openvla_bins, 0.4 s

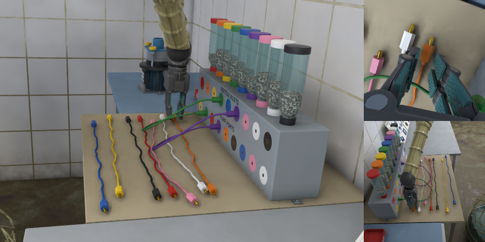R -26 -30 1550, -7 93 37, 97 -2 24, 26. Base. Camera 503, 5 -95 -32

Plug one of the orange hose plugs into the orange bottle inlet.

127 131 132 128 128 128 63 128 128 128
